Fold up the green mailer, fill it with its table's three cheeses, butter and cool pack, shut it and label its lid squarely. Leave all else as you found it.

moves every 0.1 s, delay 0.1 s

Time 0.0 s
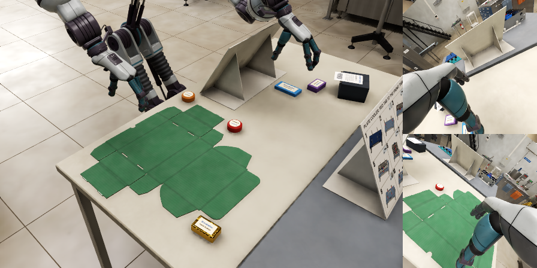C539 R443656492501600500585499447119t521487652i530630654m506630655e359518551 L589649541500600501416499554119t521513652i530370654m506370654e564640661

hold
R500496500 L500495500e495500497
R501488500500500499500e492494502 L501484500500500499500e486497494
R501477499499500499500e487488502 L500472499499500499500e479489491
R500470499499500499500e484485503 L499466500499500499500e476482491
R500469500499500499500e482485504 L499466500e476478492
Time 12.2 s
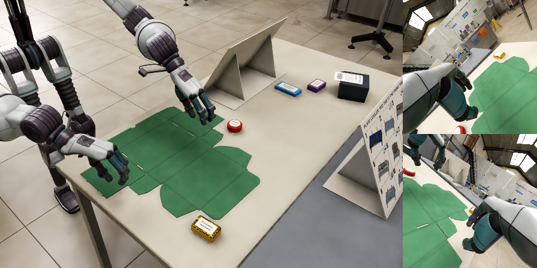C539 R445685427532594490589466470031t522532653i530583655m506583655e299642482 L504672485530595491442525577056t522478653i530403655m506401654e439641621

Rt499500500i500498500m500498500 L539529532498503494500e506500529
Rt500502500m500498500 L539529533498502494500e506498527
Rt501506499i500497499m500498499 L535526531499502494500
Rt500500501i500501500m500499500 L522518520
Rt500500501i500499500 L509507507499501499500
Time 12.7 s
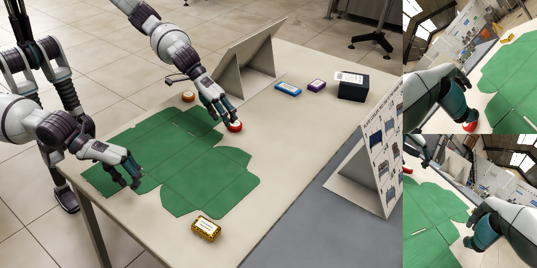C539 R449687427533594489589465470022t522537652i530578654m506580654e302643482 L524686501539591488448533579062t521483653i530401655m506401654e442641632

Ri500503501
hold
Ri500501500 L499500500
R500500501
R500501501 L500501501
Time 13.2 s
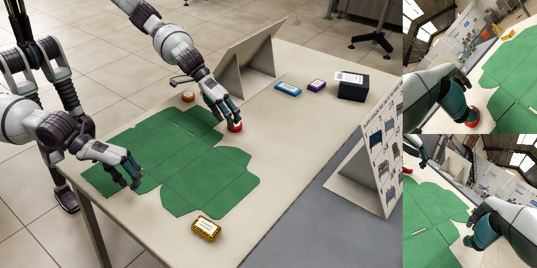C539 R449687427533594489589465469025t521535654i530581655m506580654e302643482 L525687501539591487449533579062t521483653i530401655m506401654e442641633

R500502501
L500501500
hold
hold
hold
R501513501 L501515501
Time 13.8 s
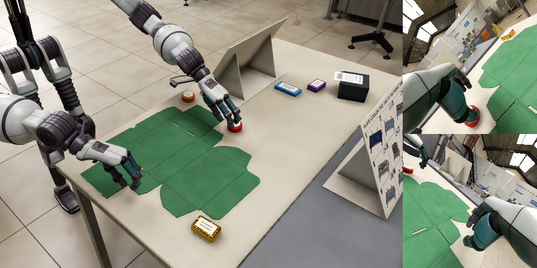C539 R449688427533594489589465469025t521535654i530580655m506580654e302643483 L525687501539591487449533579062t521483653i530401655m506401654e442641633

R502525501 L502529502
R501529501 L501532501
R500517499 L499519500
R495507504 L492508500
R490507508t499498500 L483508501
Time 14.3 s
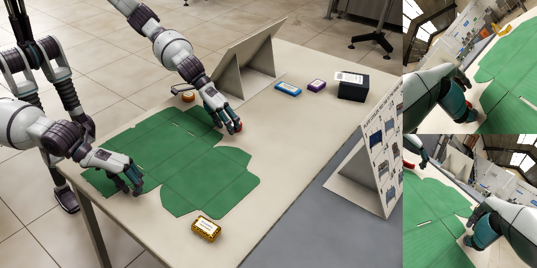C539 R449696427533594489589465469022t522538653i530580655m506580654e303644485 L525696501539591487449533579060t519482653i530401655m506401654e439643631

R489506504500499500500 L480506499500499500500t504504501
R489504496500498500500t500491501 L480505498500497500500t506507501
R485503491500497501500t500488502 L477505499500496500500t508509501
R481503491500496501500t499486503 L472505500499496500500t509511501
R476503495500496500500t498486503 L468505504499497500500t509513501
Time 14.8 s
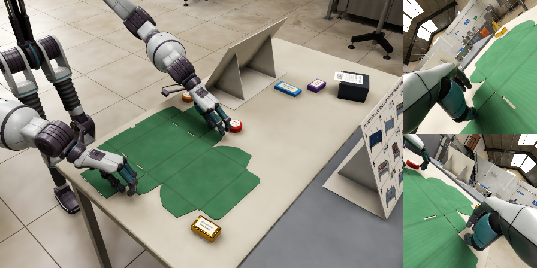C539 R443697428533594490590466472018t523542651i530580655m506580654e296643482 L514697502539591489446533578055t517476652i530401655m506401654e432650634

R474504501500497500500t497485503 L467505507500497500500t510514501
R473504507t497485503 L470505511t510515502e484514518
R473505513t497484503 L472506513t510516501e486511522
R473505517t498483503 L475506517499500500500t509516501
R473505519t499483503 L475507518t509517501
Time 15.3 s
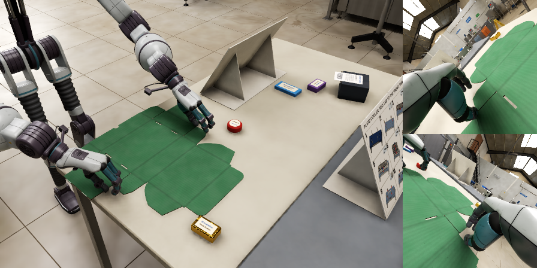C539 R430696431534594490590465475020t520540652i530580655m506580654e281645482 L499696507539591490444533576057t521478653i530401655m506401654e426656643

R473506521500501500500t500482503 L476507518500501500500t507518501
R473506521t501482503 L476508518t506519501
R473507522501501501500 L477508518500501500500t506520501
R474507521501501501500t502482503 L478508518t505520500
R478507518 L482509516500501499500t505520500
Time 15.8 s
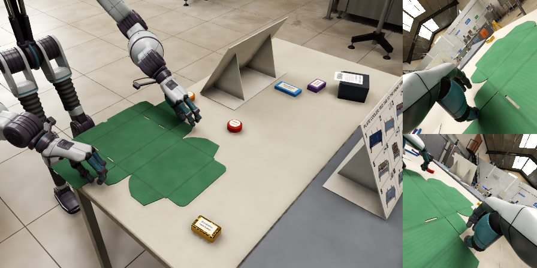C539 R417696442533594490590465473023t519537653i530580655m506580654e265648488 L487696516539591488446533577059t524480653i530401655m506401654e421658655

R484506514t503482502 L486508512t504520500e493502517
R492499507t503482502 L494500506t504521500e499500510
R499490501 L500492501t503521499e503498504
R502482499500501500500 L502483499
R502475499t501494501 L502476499t501508499
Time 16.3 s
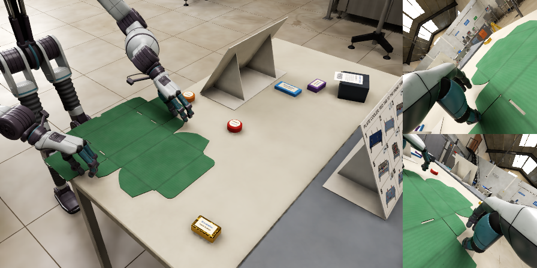C539 R411695447533594490590466473035t522526655i530580655m506580654e260649490 L483695521539591489446532578071t525492654i530401655m506401654e421659659

R499482501500500500500t499511499 L500481501499500500500t497492500
Rt499515498 Lt496485501
Rt499513498 Lt496485500
Lt498491500
hold
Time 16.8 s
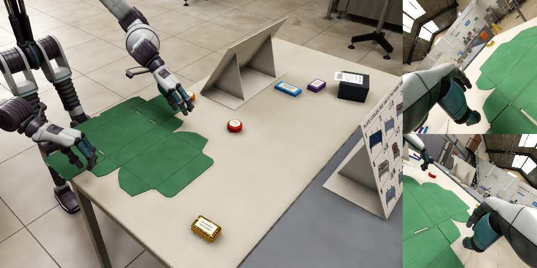C539 R411687446533594490590465473027t521533654i530580655m506580654e260647488 L483688520539591488446533578065t522486653i530401655m506401654e422657659

hold
R499503500t500501500 L499503500
R499504500 L499504500
hold
hold
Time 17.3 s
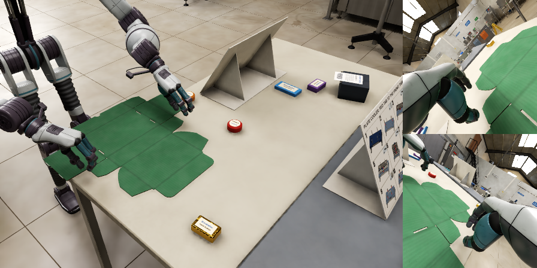C539 R411688446533594490590465473025t522535653i530580655m506580654e260647488 L483688520539591488446533578063t522484653i530401655m506401654e422657659

hold
hold
Re497489489
Re494477477
Re494470472
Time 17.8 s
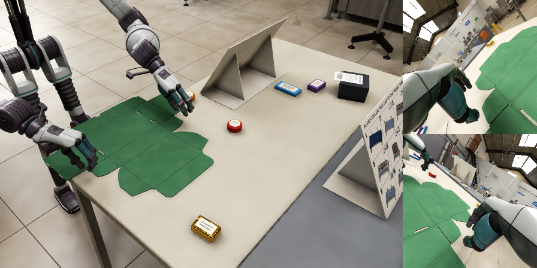C539 R412688446533594489590465473025t522535653i530580655m506580654e259643484 L483688520539591488446533578063t522484653i530401655m506401654e422657659

R499503500e496470473
Re497470475
Re499470476
R499501500e500471478
Re501472480
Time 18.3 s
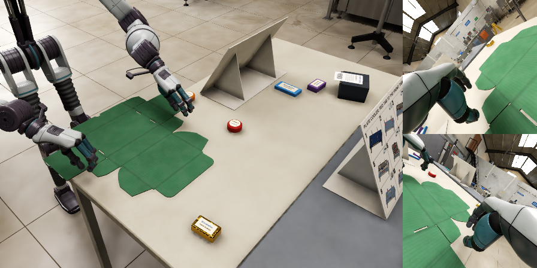C539 R412688446533594489590465473025t522535653i530580655m506580654e258628472 L483688520539591488446533578063t522484653i530401655m506401654e422657659

Re503473481
Re504474482
R499501500e504475484
Re505476485
Re506476486
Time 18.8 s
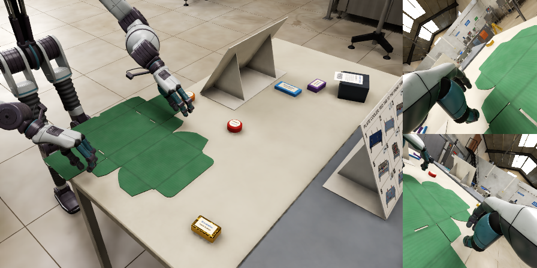C539 R412688446533594489590465473025t522535653i530580655m506580654e259616463 L483688520539591488446533578063t522484653i530401655m506401654e422657659

Re507477487
R499501500e507477488
Re508478489
Re508479489
Re508482491
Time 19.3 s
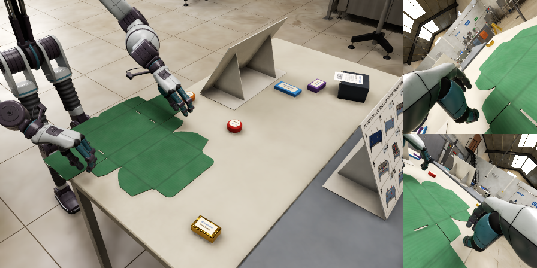C539 R411688446533594489590465473025t522535653i530580655m506580654e262607458 L483689520539591488446533578063t522484653i530401655m506401654e422657659

R500500500
hold
hold
hold
hold
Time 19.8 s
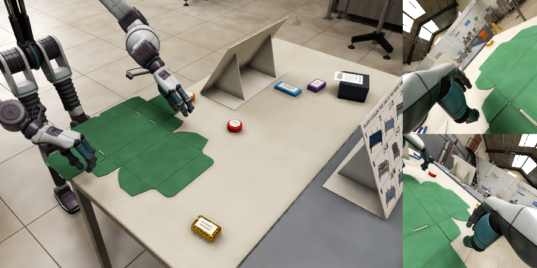C539 R411688446533594490590465473025t522535653i530580655m506580654e264602456 L483689520539591488446533578063t522484653i530401655m506401654e422657659

R489494516499501497500t500497500i500503500m500503500 L486495495503510506500t500503500i500496500m500496500
R478489532498502494500t500495500i500505500m500505500 L472491490506521512500t500507500i500492500m500493500
R473491544497503492500 L466491486507527514500t500509500i500491500m500491500
R476495546497503491500e465528522 L463498484507527515500
R478501548497503491500m500501500e469528524 L464504482507527516500
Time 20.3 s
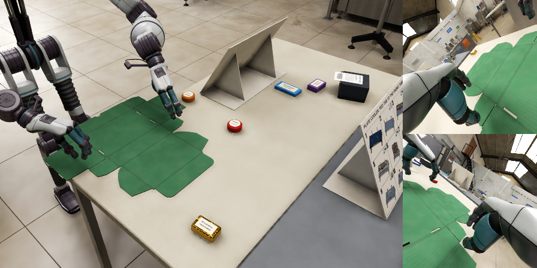C539 R404684459540590486586457471034t521531653i530585655m506585654e253608461 L471687516523597487467520592078t522491653i530393655m506393654e433649660

R481501547496502491500e472528525 L466505480508527517500
R481501548496502491500e474528526 L467504480508527517500
R479503549497502491500e476527527 L464507481508527517500
R479501549497503491500e478526527 L464506480507527517500
R480499548497503491500e480524528 L464503478507527516500
